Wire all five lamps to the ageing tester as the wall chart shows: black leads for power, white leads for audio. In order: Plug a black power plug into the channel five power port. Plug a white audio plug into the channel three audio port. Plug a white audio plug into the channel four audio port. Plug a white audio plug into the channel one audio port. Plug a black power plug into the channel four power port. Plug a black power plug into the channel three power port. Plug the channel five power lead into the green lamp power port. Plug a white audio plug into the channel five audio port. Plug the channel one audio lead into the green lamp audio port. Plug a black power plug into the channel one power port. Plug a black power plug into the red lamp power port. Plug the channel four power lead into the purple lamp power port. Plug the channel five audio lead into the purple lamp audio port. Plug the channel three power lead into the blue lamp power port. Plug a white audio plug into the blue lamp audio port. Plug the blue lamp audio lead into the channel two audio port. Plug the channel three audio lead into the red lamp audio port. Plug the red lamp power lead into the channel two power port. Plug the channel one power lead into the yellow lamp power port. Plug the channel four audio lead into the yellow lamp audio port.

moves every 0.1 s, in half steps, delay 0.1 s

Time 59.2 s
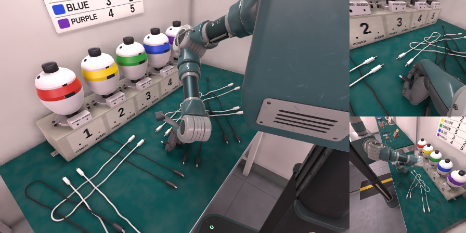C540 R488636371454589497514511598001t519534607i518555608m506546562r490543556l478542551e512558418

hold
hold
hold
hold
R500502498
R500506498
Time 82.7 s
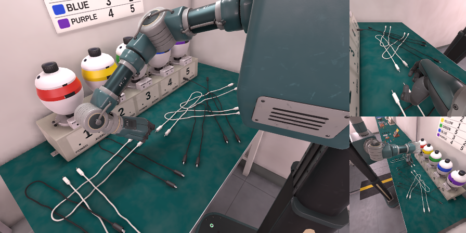C540 R463626377496589546600500507015t517526607i517568608m507544574r490540566l479539560e488541400

R497542494
R500522498
hold
hold
hold
R502502498500498500500
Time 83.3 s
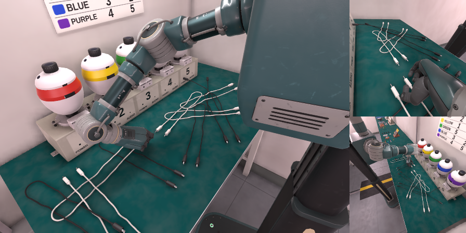C540 R462633376498588547600500505015t517526607i517568608m507544574r490540566l479539560e487548394

R501504494500494500500
R503508492500492500500
R501510494
R502512496
R502512498
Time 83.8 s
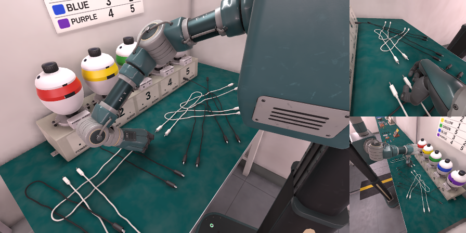C540 R462635375496588547600500509015t517526607i517568608m507544574r490540566l479539560e487548393

R502510498
R502510500
R500512498
R502512498
R502510498
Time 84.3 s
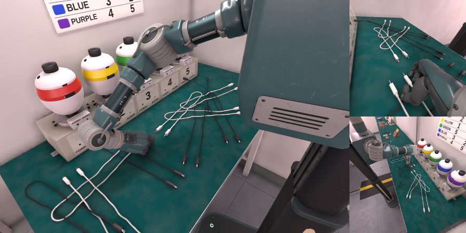C540 R462638375496588547600500509014t518526606i517568608m507544574r490540566l479539560e487550392

R502498498
hold
Rt499500500
hold
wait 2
Rt500503500i500497500
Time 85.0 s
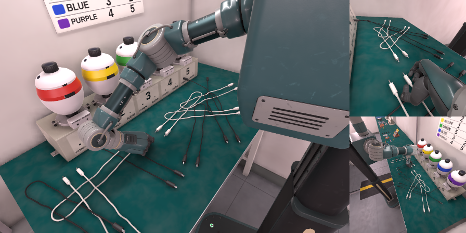C540 R462638375496588547600500509015t517526606i517568608m507544574r490540566l479539560e487550391

Rt500505500i500495500
hold
Ri500495500
Rt500502500i500495500
Ri501495500
Rt500503500i501495500
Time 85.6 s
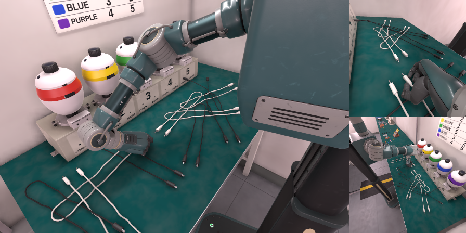C540 R462638375496588547600500509006t517531606i518561608m507544574r490540566l479539560e487550391

Rt501500500i500499500
Rt501503498i501496497m500500499r500500499l500500499
Rt501508496i501492495m500500497r500500497l500500497
R502496500t501511495i502490494l501500497
R502484500t501509496m500500497r500500497
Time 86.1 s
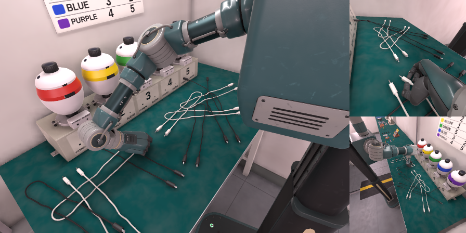C540 R462638375496588547600500509001t518534605i519556607m507544572r490540565l479539558e487550391

R502468498t502511495i502490495m500500497r500500497l501501498
R502446498m500500497r500500497l500500498
R502436498m500500497r500500497l500500498
R502454498t501507497i501493497m500500497r500500497l500500498
Rt501506497i501494497m500500497l500501498
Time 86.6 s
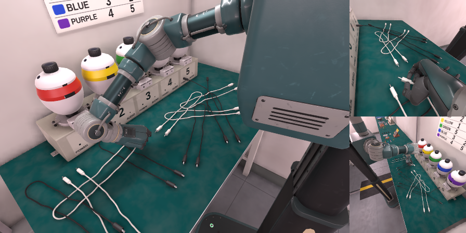C540 R462629375495588546600500509000t517535606i519556607m507544568r490540560l479539555e486545396

Rt501507497i501493497m500500497r500501498l500501498
R500500498l500501498
Rm500501498r499501498
R504486504t502512493i502489493m500501500r499501499l500501499
R509466513t503517490i503485489m500501500r499502499
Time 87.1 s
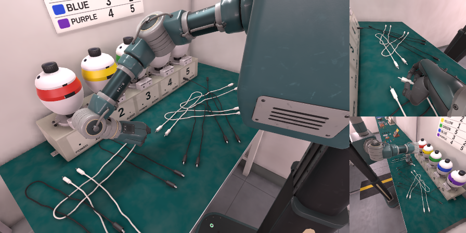C540 R462627375496588547600500509000t517535606i519556608m507544563r490541557l479541552e486543396

R526460538500494500500i504484489
R547470568498486498500t503519489i504483489
R561486593498474498500t503515492i503487492m500500499r500501499
R568494602500466496500t502512494i502489494
R568500602500458496500
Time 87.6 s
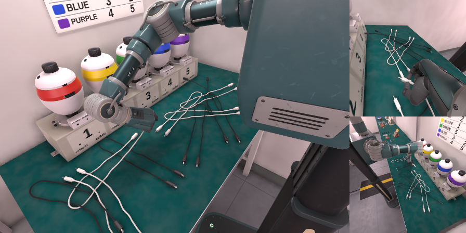C540 R469620388492589545598500518001t517535606i519555608m507545563r490543556l478542551e492536410

R566502600502454496500
R564506601502452496500t502514493i499487492
R562508603502452496500
R550512602500456496500t503515492i499486491e591488568
R535520599500460496500t504517490i501484489e604512565
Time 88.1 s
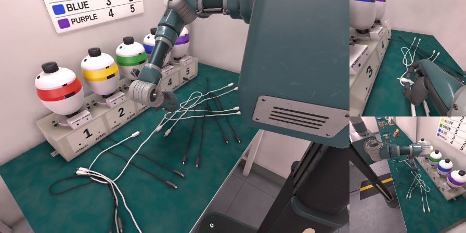C540 R484621414477589539584497555000t517535606i521555608m507545562r490543556l478542551e508528429

R508530584502468498500t504519489i502483488e589532546
R478532562502476500500t504521487i503481486e548532520
R459526538502484500500t505523484i505480484e520532504
R460516526t505525482i505478482e508522499
R477506516
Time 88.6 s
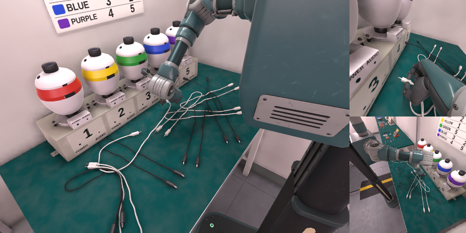C540 R484628433470590532567496574000t517535607i519555608m507545562r490543556l478542551e525533438

R491500507t504523485i505480485
R500500500t504520488i504483488
Rt503515491i503486491m500500499r500501499l500501499
Rt503512493i503489493
hold
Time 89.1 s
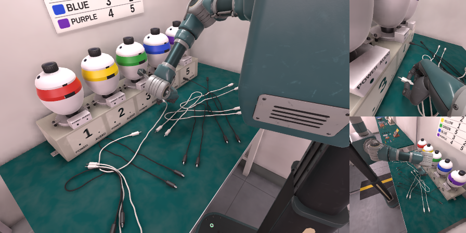C540 R481629435469589533566495575000t518535607i519555608m507545562r490543556l478542551e525534438

Rm500500501l500499500
hold
hold
hold
hold
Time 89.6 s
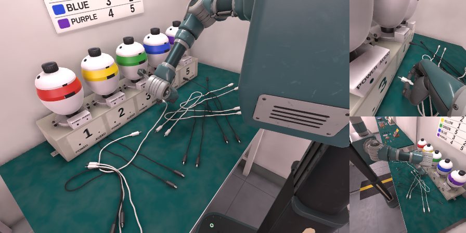C540 R481629435469589533566495575001t518535607i519555608m507545563r490544555l478542550e525534438

R490496505498494498500
R481494512495488494500
R481494514
R487498507
R490498505
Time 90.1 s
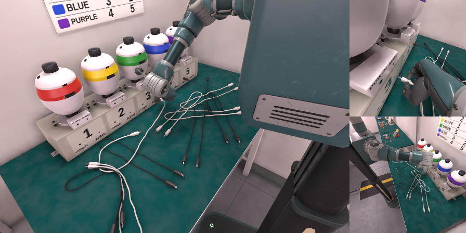C540 R478628437470591529562495578001t518535607i519555608m507545563r490544555l477542550e525533438

R490498505
hold
hold
Rt502515491i503487492r500499501l501500501
Rt502518489i503485490
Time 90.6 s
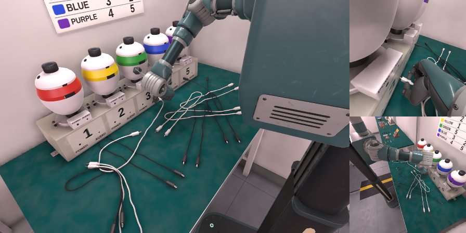C540 R477628438470591529562495578001t518535607i519555608m507545563r490544555l477542550e525533438

Rt503520488i504483488
Rt503522486i504481486
R492498503t503525483i505478482
R487498507
R481498510
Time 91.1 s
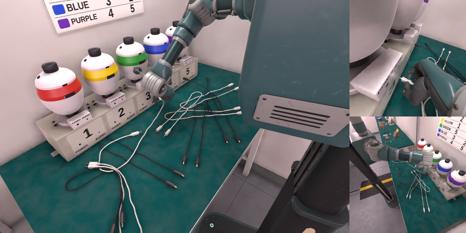C540 R477628439470591529562495578000t518535607i519555608m507545563r490543556l478542551e525533438

R483498508
R483496508
R483496508
R483496508
hold
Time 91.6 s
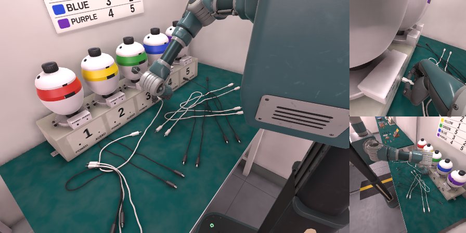C540 R475628440471591529562495578000t516535607i519556608m507545563r490543556l478542551e524533437

R488496503
R486496505
hold
hold
R494498501t503513493i503487492
R500498496t501500500i500499500
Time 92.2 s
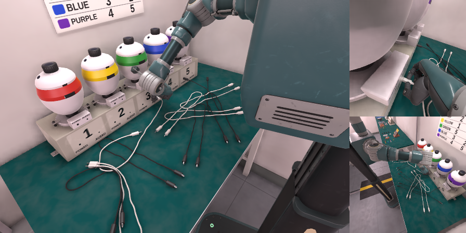C540 R475628440471591529562495578000t516535606i519556608m507545563r490543556l478542551e524533437

R501498494t500499500i500501500
Rt500498500i500502500
Rt500497500i500502500
R501494494t500499500i500499500
R511474487t500495500i499506499m500499502r500499502l500499501
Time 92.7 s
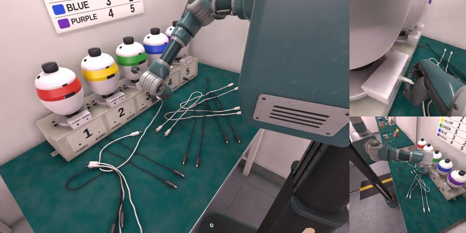C540 R474628440470591529562495578003t516533606i518559609m507545563r490543556l478542551e524533438

R524452476500504500500t500492500i499511498m500499506l500499504
R544444458500522500500t501494500r500498506l500499503
R561450444500544500500i500504500m499500506r500499504l501499505
R566462434500560500500m499500506
R562468432500568500500r500500502l500500503
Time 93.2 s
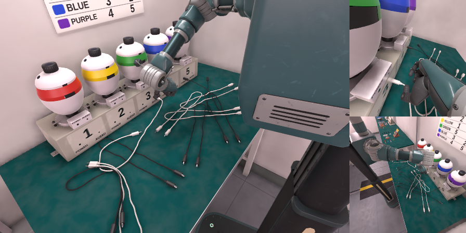C540 R482619433474591533572496569015t517526606i517569607m507544569r490541561l478540555e527529439

R554472431502572500500m500500503r500500502l500500502e481506492
R550474433502576500500r500500502e475492490
R544474436502578500500r500500502e477482492
R542476438500578502500r500500502l501500501e496486500
R541476442500578502500e511496505
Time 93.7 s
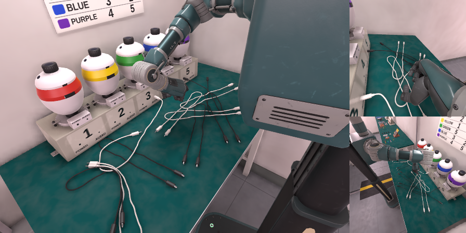C540 R497611418497590543599497515015t517526606i518568608m506544574r490541564l478540559e523530437

R541478442500578500500r500499501
R539480444500578498500l500499500
R537480444500578498500
R535480446502580500500
R535480446502580500500
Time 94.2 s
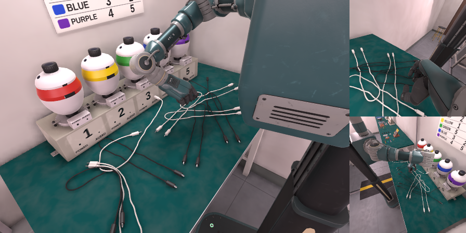C540 R507606404523590536588497452015t517526606i518568608m506544574r490540566l479539559e529530440

R535482446500580500500
R533482445500578500500
R529484443500580500500
R521490444500580498500
R496502452500580498500
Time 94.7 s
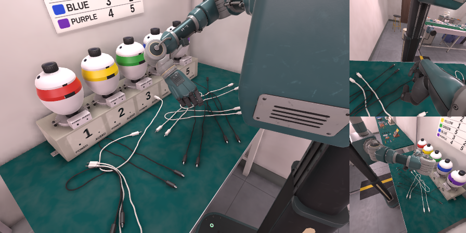C540 R516601390541590516539498408015t517526606i518568608m506544574r490540566l479539559e546529445

R471514467500578498500
R449524489500578500500
R442530507500578500500
R440532522500578498500
R440532528500578498500
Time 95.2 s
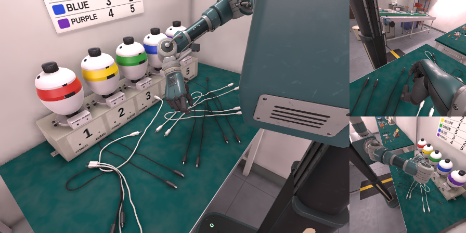C540 R509604384543589487474498403015t517526606i518568608m506544574r490540566l479539559e558530446

R441534530502578500500
R441538530502578500500
R439540530500578500500
R437544530500576500500e504502500
R436552528500572500500
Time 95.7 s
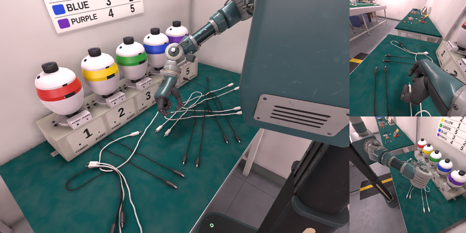C540 R491614391525588460416499445015t517526606i518568608m506544574r490540566l479539559e566532445

R440558526502568500500
R457564518502558500500
R475564512502546500500
R490558505500530500500e474518496
R498546500502516502500e482518496
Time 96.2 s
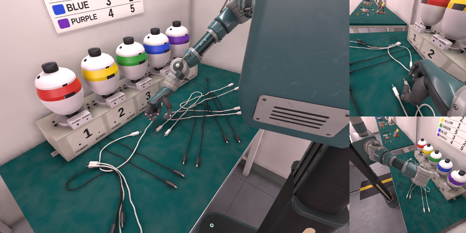C540 R480627395506588453401500488015t517526606i518568608m506544574r490540566l479539559e561534445

R502526498502506502500e492514497
Re500508498
R502500498
R500498498
hold
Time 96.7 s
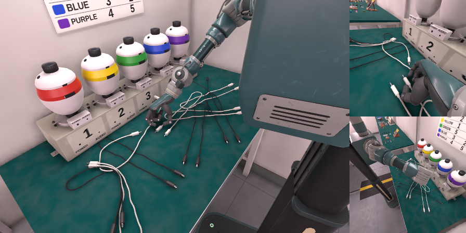C540 R480633396502588453400499495015t517526606i518568608m506544574r490540566l479539559e558536445

hold
R500500496500502500500
R498502496
R498506496502502498500
R500508496
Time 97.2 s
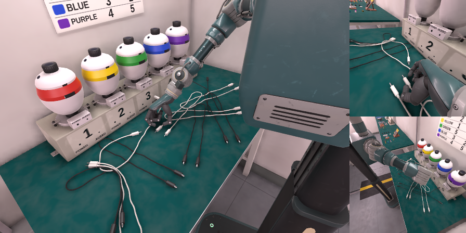C540 R479634396501588453400499496015t517526606i518568608m506544574r490540566l479539559e558536445

R500510496
R502512496
R502512496
R502510496
R500510496
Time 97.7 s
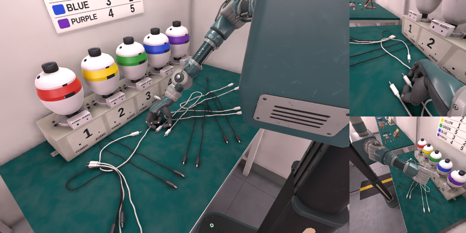C540 R479637396502588453400500496015t517526606i518568608m506544574r490540566l479539559e556538444

R500510496
R502510496
R502498496l501501501
Ri499500500r500501501
R500498496
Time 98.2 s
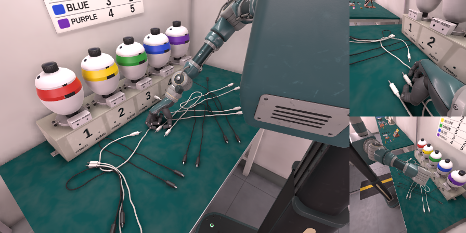C540 R479638396502589454400500496015t517526606i518568608m506544574r490540566l479539560e557540444

hold
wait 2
Rt500503500i500497500
Rt500505500i500495500l500499499
hold
Ri501495500
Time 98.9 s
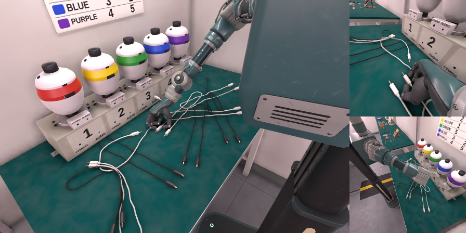C540 R479638396502589454400500496010t517529606i517565608m506544574r490540566l479539560e556539444

Ri501495500
Rt500502500i501495500
Rt500503500i500495500
Rt500502500i500495500
Rt500501499i500497499
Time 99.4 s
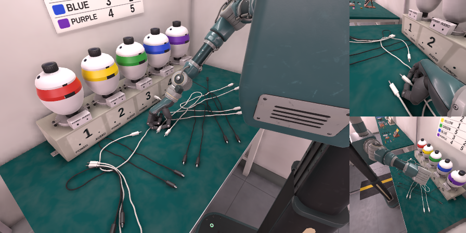C540 R479638396502589454400500496004t517532607i518559608m506544574r490540566l479539559e556539444

Rt501507497i502493496m500500498r500500497l500501498
Rt501512494i502489493m500500497l500500497
Rt501510496i502491495m500500497r500500497l501500497
R502496496t501505498i501494498m500500497r500500497l501500497
R502484496i501495498m500500497r500500497
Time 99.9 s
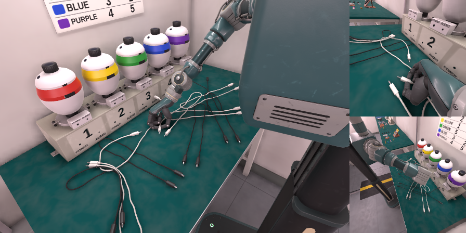C540 R479638396502589454400500496000t517535606i519556607m506544571r490540563l479539556e556539444

R502468496m500500497r500500497l500500498
R500446496i501494497m500500497r500500497l500500498
R500436496m500500497l500500498
R500450498t501506498m500500497r500501497l500501498
Rt501507497i501493496m500500497
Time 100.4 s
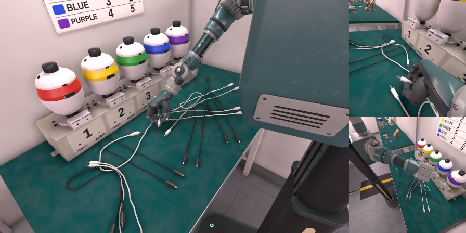C540 R479627396502589454400500496000t517535606i519556608m506544566r490540559l479539553e556530446

Rt501505498i501494497l500501499
Rm500501498r499501499l500501499
hold
Rr499501499l500501499
hold
R499498494
hold
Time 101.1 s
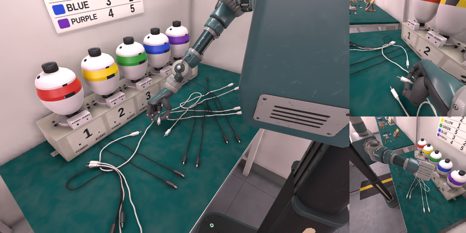C540 R479626396502588453400500496001t517535606i519556608m506545563r490542556l478542551e556528446

R499496494
hold
hold
hold
hold
R512474495t501508496i502492495m500500501r500501500l500500501
